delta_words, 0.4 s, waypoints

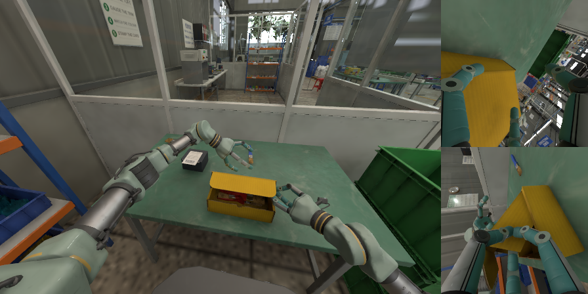R 208 440 372, -45 26 85, -37 82 -44, 4, tips 0 -9 145, 4 2 144, -16 5 148. L 110 413 522, 80 59 -11, 45 -46 77, 115, tips 0 66 146, 57 -33 147, -57 -33 147. Base. Camera 560, 0 54 84, 100 0 0

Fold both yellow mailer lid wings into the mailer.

R down 2 tipaway 0 close 4t500499500i499501500m508500497 L right 7 down 24 near 8 tipaway 0t500501499i500500500m500500500 B500500500
